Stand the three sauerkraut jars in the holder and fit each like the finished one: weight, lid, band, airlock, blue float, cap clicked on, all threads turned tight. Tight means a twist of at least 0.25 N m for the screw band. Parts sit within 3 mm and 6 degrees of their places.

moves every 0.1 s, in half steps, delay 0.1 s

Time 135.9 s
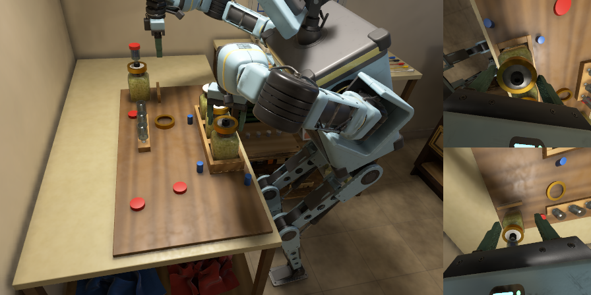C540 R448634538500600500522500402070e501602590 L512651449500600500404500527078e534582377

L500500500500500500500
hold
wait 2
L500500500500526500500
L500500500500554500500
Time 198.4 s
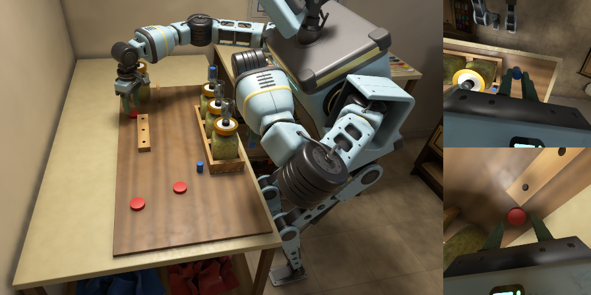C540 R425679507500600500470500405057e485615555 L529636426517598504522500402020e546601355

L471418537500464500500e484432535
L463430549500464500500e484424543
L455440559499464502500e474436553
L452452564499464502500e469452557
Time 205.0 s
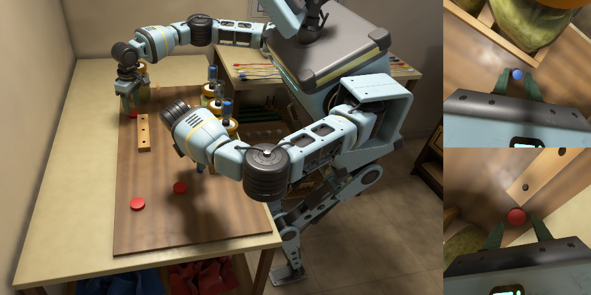C540 R425679507500600500470500405057e485616555 L493679436528594519554500416020e530621369

hold
hold
L500500500500500500493
L500500500500500500504
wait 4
L500482500
L500460500
L500436500
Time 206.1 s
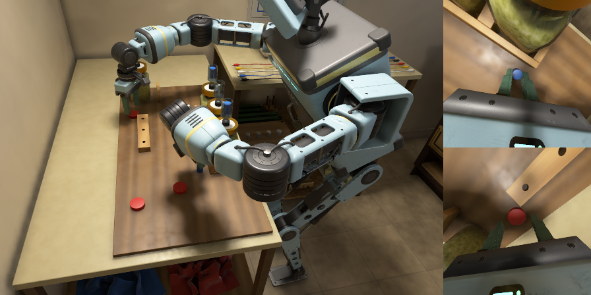C540 R425680507500600500470500405057e485616555 L493676436528594519554500416020e530619369

L500418500e500458500
L499404502e499450504
L503398505e497446510
L506396515e496446513
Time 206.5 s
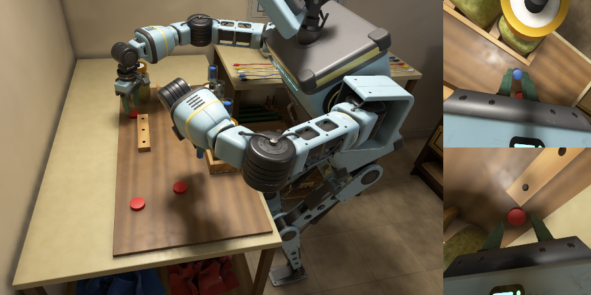C540 R425680507500600500470500405057e485616555 L493657436528594518554500416020e530608370

L508400526e493446523
L514408542
L516414556
L520424568
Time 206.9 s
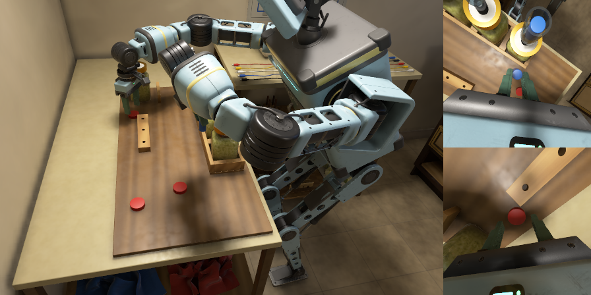C540 R425679507500600500470500405057e485616555 L495635443528594518554500416020e528597376

L524432575
L526438582
L525444584e486456563
L524450581
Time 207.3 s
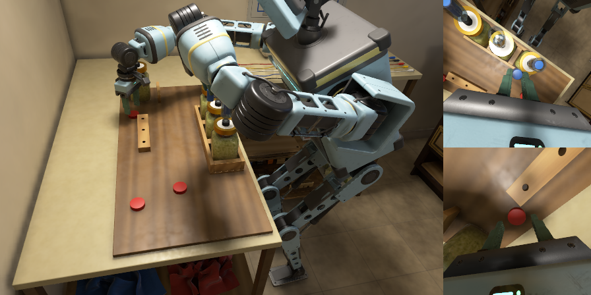C540 R425680507500600500470500405057e485616555 L501619463529594518554500416020e524588389

L525458578
L519474563
L513492544
L506512521
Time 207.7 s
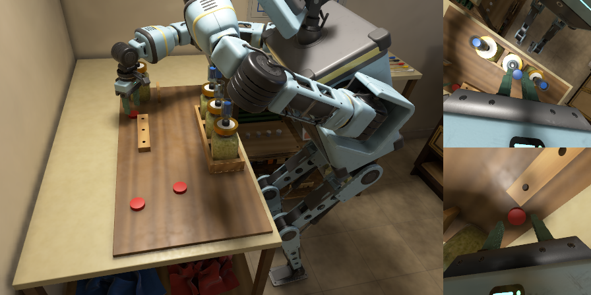C540 R425679507500600500470500405057e485616555 L505613476529594518554500416020e522583400

L503522505
L500520500
L498512499
hold
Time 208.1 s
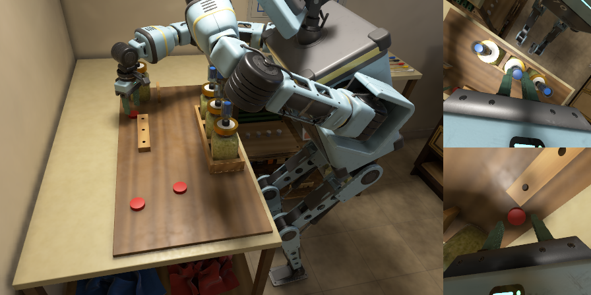C540 R425679507500600500470500405057e485616555 L506617477529594518554500416020e521585399

hold
L501500498
hold
hold
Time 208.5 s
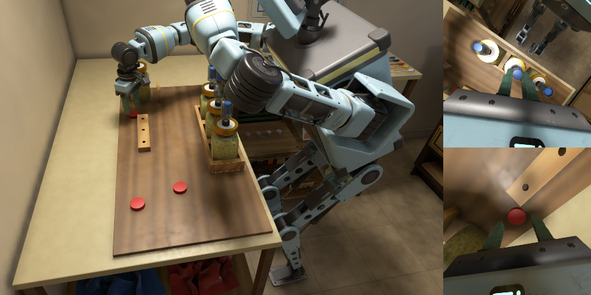C540 R425679507500600500470500405057e485616555 L506617477529594518554500416020e521586399

hold
L501510498
L501520496
L501528498
L500532500e498510493
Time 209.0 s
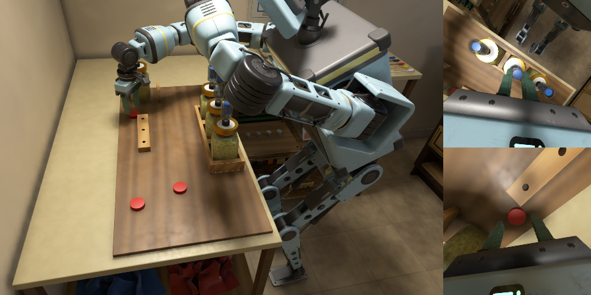C540 R425679507500600500470500405057e485616555 L506621477529594518554500416020e521588398

L500528500
L500522500
L500516500
L500510500
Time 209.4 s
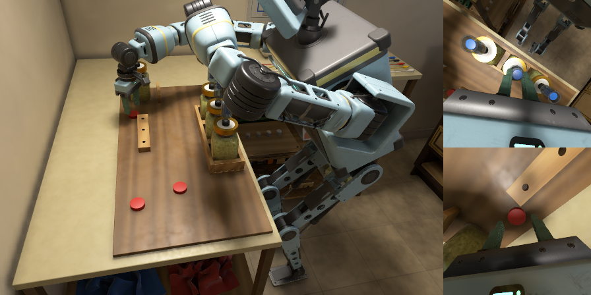C540 R425679507500600500470500405057e485616555 L506626477529594518554500416020e521589397

L500506500
L500502500
hold
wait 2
L500500500500500500510
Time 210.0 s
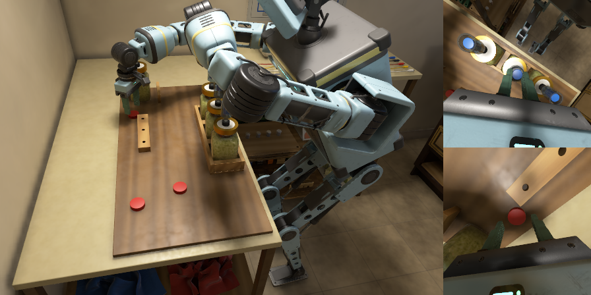C540 R425680507500600500470500405057e485616555 L506627477529594518554500416020e520590397

L501500498500500500509
hold
L500500500
hold
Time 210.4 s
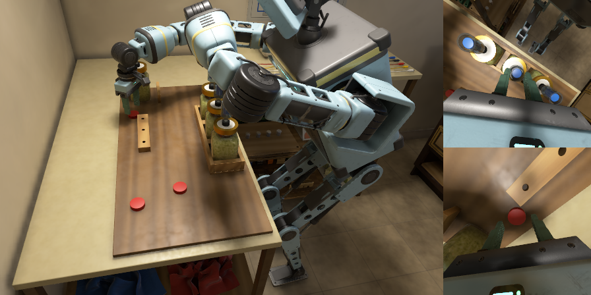C540 R425679507500600500470500405057e485616555 L506626477529594519554500416029e520590397

hold
hold
hold
hold
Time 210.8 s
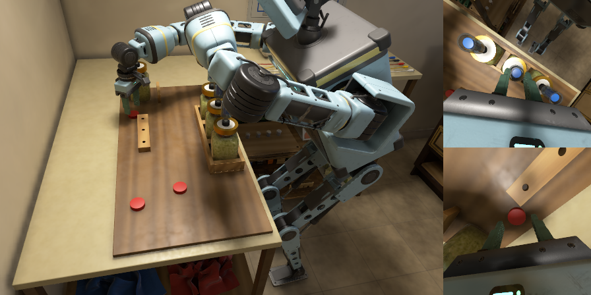C540 R425679507500600500470500405057e485616555 L506626477529594518554500416029e520590397

hold
L497480497
L491466489499500502504
L474488462496500505500
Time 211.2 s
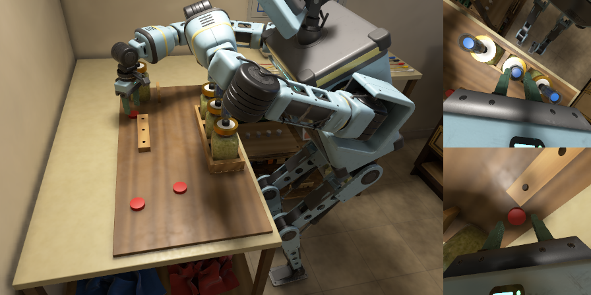C540 R425680507500600500470500405057e485616555 L505624476528594518554500416029e521588397

L456522435496500507507
L444544419496500507500
L443550418493500508510e510522457
L444550421493500508500e510518463
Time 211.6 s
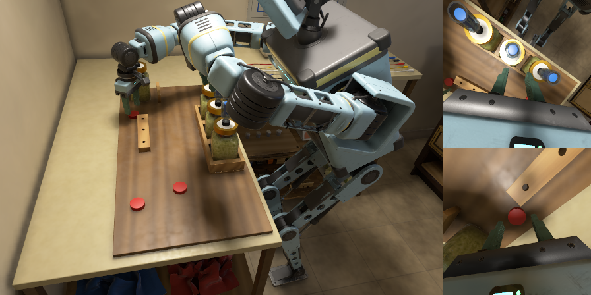C540 R425680507500600500470500405057e485616555 L494630460523596515554500416040e523593388

L446548421495500509503e510522463
L446550421495500509500e509524467
L444550421493500508503
L444548421493500508500
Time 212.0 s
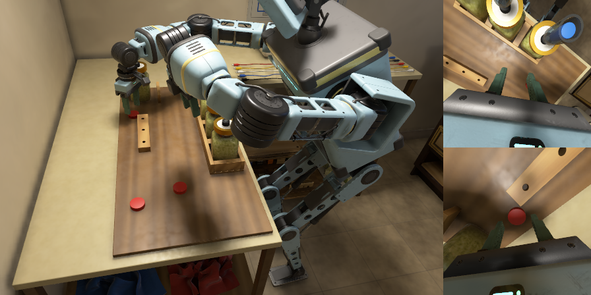C540 R425679507500600500470500405057e485615555 L481642442517598511554500416046e525598380

L444548421495500509504
L444550421494500511500
L444548419492500510503
L444548419493500508500
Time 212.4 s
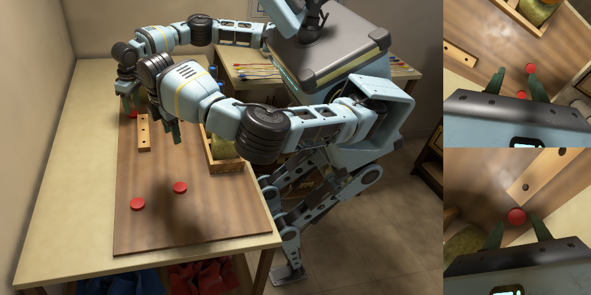C540 R425679507500600500470500405057e485615555 L469652424510599506554500416053e526604376

L444548421495500509504
L446548421495500509500
L445550423495500509500
L452558434493500508500
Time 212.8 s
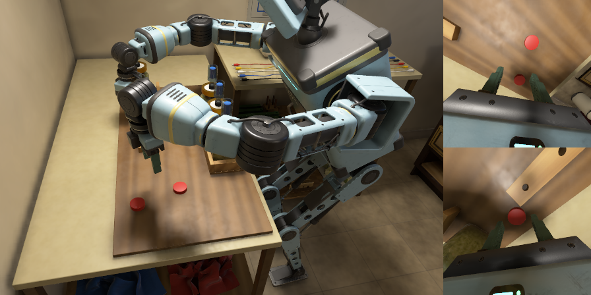C540 R425679507500600500470500405057e485615555 L458662409505600503554500416057e526609375

L461564445493500508500
L477558467
L490548486
L496532499
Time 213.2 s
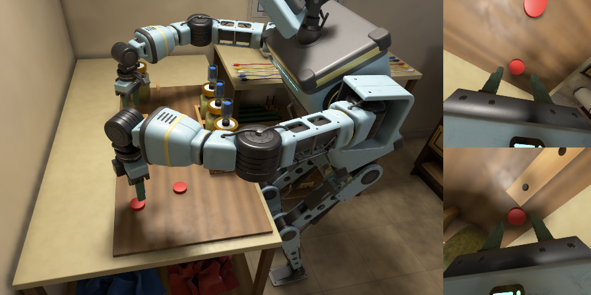C540 R425679507500600500470500405057e485615555 L451676398501600500554500416057e525616377

L497518501
L500508500
hold
hold
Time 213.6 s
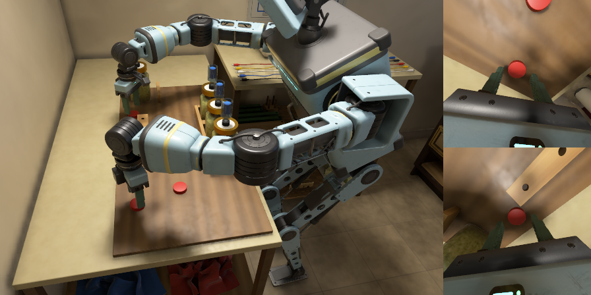C540 R425679507500600500470500405057e485615555 L451679399501600500554500416057e525617377

hold
hold
L500516500
L498532499
L498534499
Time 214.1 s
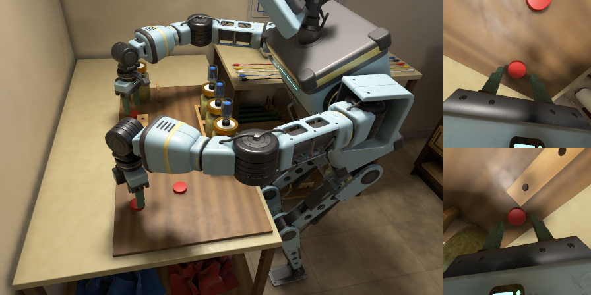C540 R425679507500600500470500405057e485615555 L451681399500600500554500416057e524619377

L500524500
L502514501
hold
L500500500
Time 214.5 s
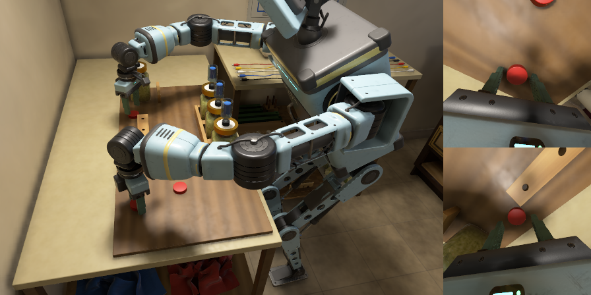C540 R425679507500600500470500405057e485615555 L451686399500600500554500416057e524621378

L500500500500500500470
hold
hold
hold
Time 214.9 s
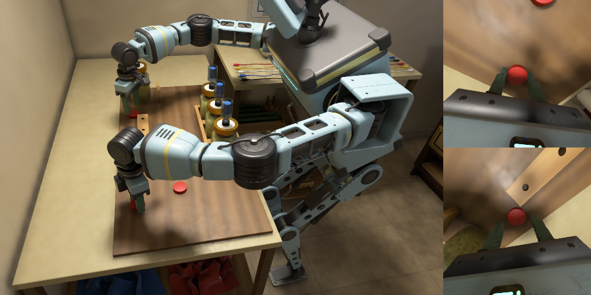C540 R425679507500600500470500405057e485615555 L451686399500600500554500416041e524621378

hold
hold
L500482500
L501464503e501476496
L510444509e506464489
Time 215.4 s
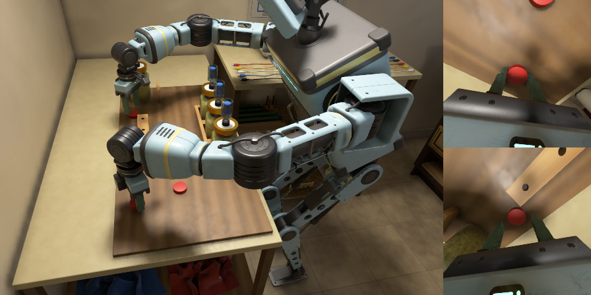C540 R425680507500600500470500405057e485616555 L451680399500600500554500416041e524618377

L523432520e515462480
L539426534e519456475
L553428545e524456472
L562432550e521464475
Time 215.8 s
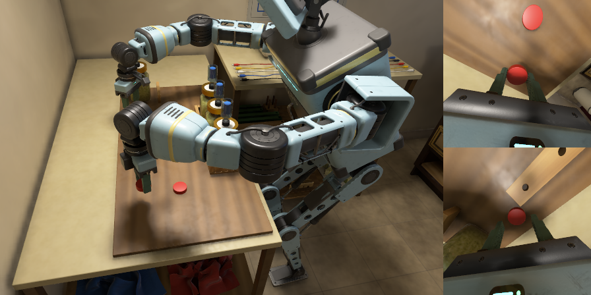C540 R425679507500600500470500405057e485616555 L459666406500600500554500416041e528609372

L563436552e522468478
L562436554
L564438555
L564440555
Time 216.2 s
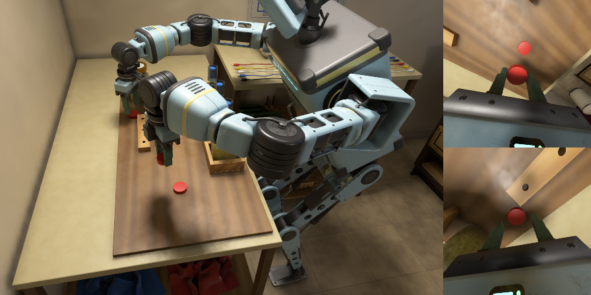C540 R425680507501600500470500405057e485616555 L473652417500600499554500416041e533601368

L564438557
L562438554
L562438554e508460507
L564438555e506456513
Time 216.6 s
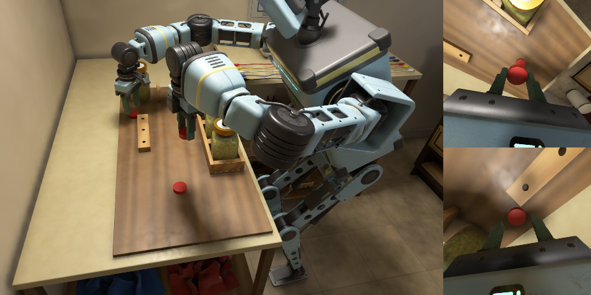C540 R425680507501600500470500405057e485616555 L489636430500600500554500416041e534594369

L564438555e505456516
L562438556
L562438554
L559440551
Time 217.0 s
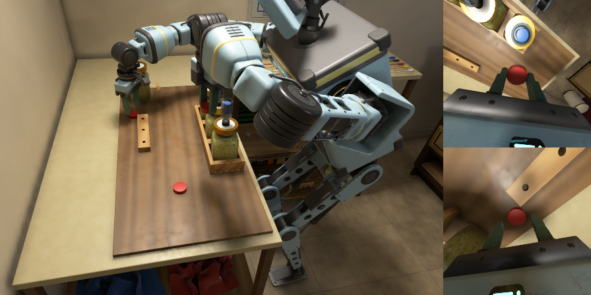C540 R425679507500600500470500405057e485616555 L501624441500600499554499416041e535584373

L554446547502500501500
L543460537
L530474524
L517496514
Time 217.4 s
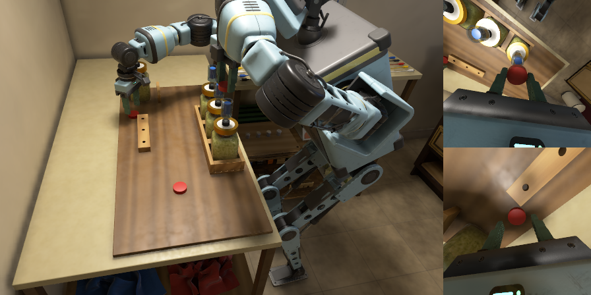C540 R425679507500600500470500405057e485616555 L511614450500600500554500416041e536578378

L505516504
L498520499e501502498
L498512499
L500504500
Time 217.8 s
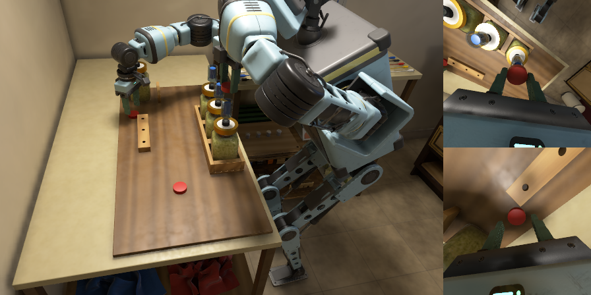C540 R425680507500600500470500405057e485616555 L512618450500600500554500416041e536578378

hold
hold
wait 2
L500510500
L498522499
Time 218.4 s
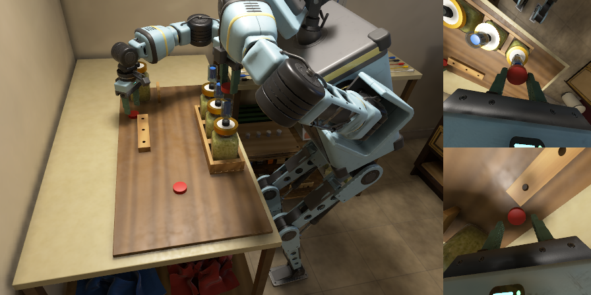C540 R425679507500600500470500405057e485616555 L512619450500600500554500416041e535578377

L499530497
L500532500
L500528500
L500522500
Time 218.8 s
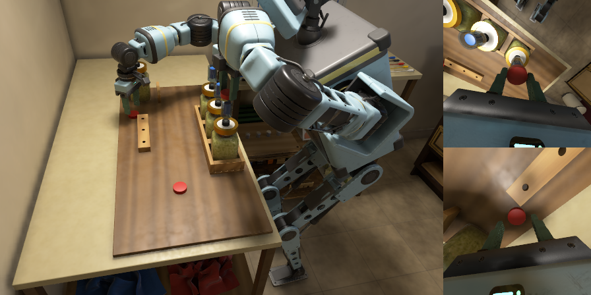C540 R425679507500600500470500405057e485616555 L511624450500600500554500416041e534582376

L500514500
L500510500
hold
hold
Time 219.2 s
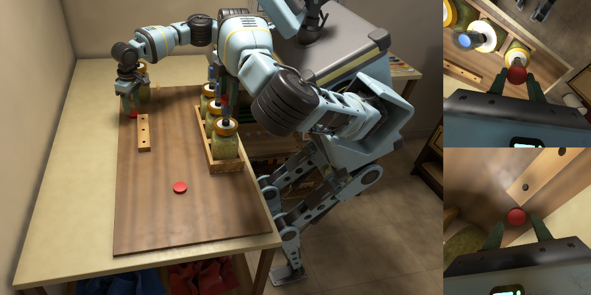C540 R425679507500600500470500405057e485616555 L511627449500600500554500416041e534583376

hold
L500506500
L500510500
L500514500
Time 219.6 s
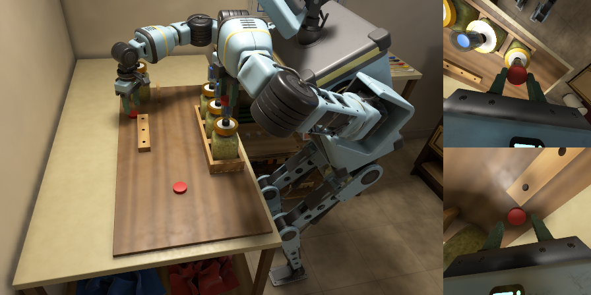C540 R425679507500600500470500405057e485616555 L511629450500600500554500416041e534583376

L500514500
L500518500
L500524500
hold
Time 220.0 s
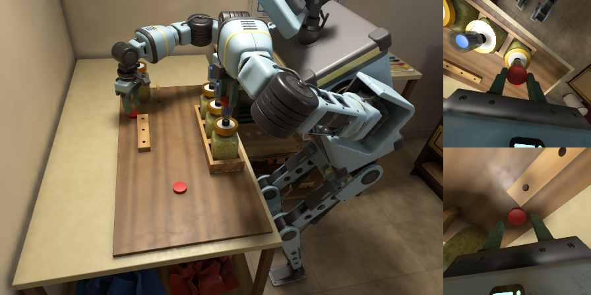C540 R425679507500600500470500405057e485616555 L511629450499600500554501416041e533584376

L499520497
L499510497
L501502498499500497512
L500500500
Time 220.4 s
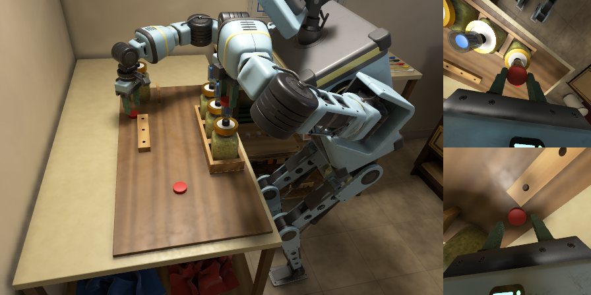C540 R425680507500600500470500405057e485616555 L511629450500600500554500416051e533584376

hold
L500500500
hold
hold
L500490500
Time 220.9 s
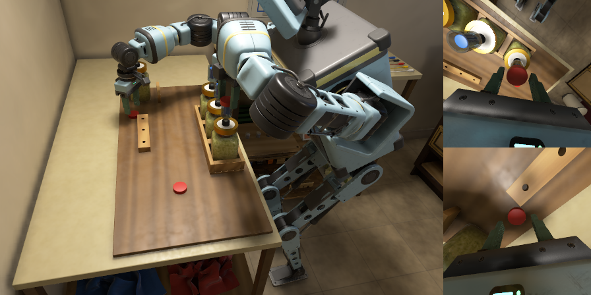C540 R425679507500600500470500405057e485616555 L511629449500600500554500416053e533584376

L500480500e506486502
L500478500e508482502
L500482500
L500490500
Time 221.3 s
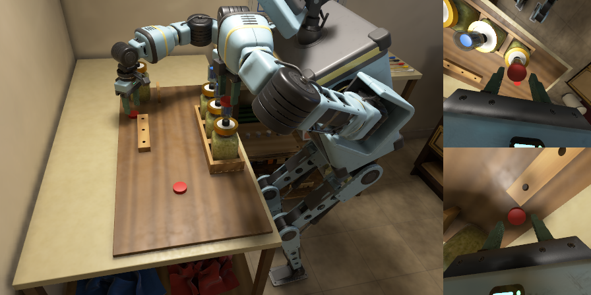C540 R425679507500600500470500405057e485616555 L511625449500600500554500416053e534581376

hold
hold
L500500500500500500461
hold
hold
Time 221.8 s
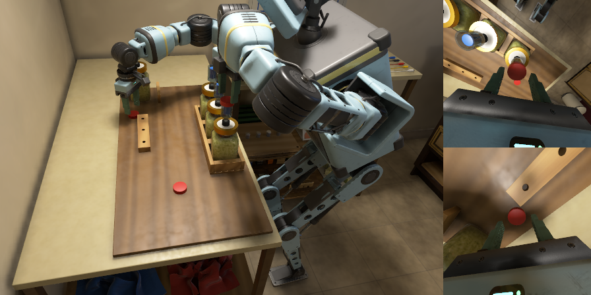C540 R425679507500600500470500405057e485616555 L511624449500600500554500416042e534581376

hold
hold
hold
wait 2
L500506500
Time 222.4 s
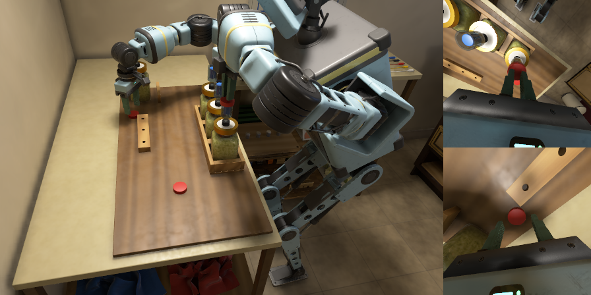C540 R425679507500600500470500405057e485616555 L511625449500600500554500416014e534581376

L500514500
L500516500
L498516499
L498520499
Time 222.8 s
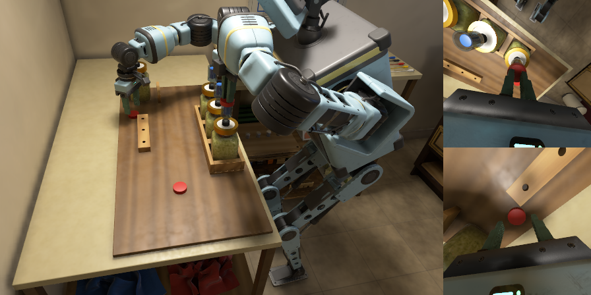C540 R425679507500600500470500405057e485615555 L511626450500600500554500416014e534582376

L498526499
hold
hold
L500502500
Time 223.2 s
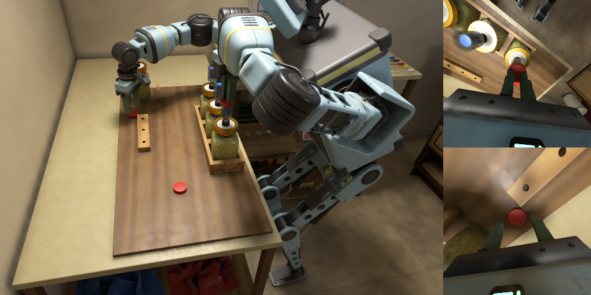C540 R425679507500600500470500405057e485616555 L511627450500600500554500416014e534582376

L497482497498502499505
L484470484
L472472470502500501513
L457508452e511516474
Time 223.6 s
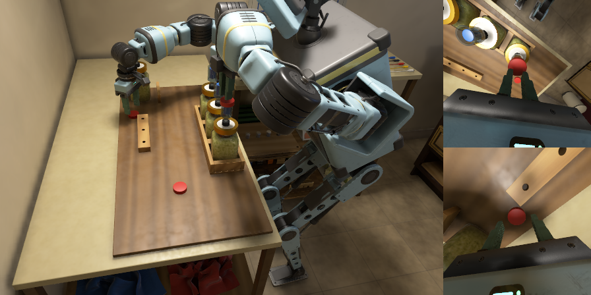C540 R425679507500600500470500405057e485616555 L507622445500600500553500415027e535582375

L445544442500500500508
L442562439
L443566442500500500508
L447568443
